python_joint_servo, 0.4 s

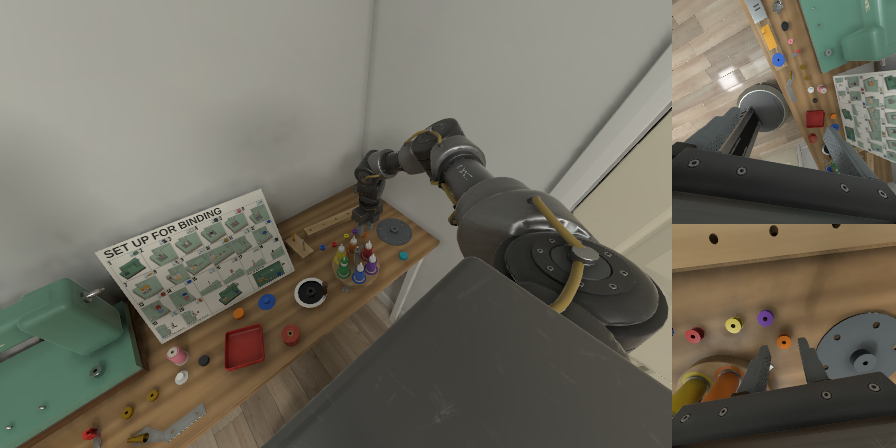R joints 79 47 -123 61 -49 12 -69, 531 -531 39, 0 0 -100, -1 -100 0, 37. L joints 151 40 -123 131 -69 40 -133, 380 280 482, 0 0 -100, 78 -62 0, 110. Torso joints 809. Base. Camera 112 -50 744, 53 -43 -73, -63 -78 0
right.servo_j([1.378, 0.824, -2.151, 1.062, -0.860, 0.206, -1.208])
right.gripper.move(0.037)
left.servo_j([2.634, 0.702, -2.140, 2.284, -1.201, 0.699, -2.327])
left.gripper.move(0.110)
torso.move(0.809)
base.move(0.000, 0.000, 0.000)

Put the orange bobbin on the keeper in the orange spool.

right.servo_j([1.319, 0.789, -2.150, 0.990, -0.819, 0.226, -1.218])
left.servo_j([2.634, 0.702, -2.139, 2.285, -1.201, 0.699, -2.326])
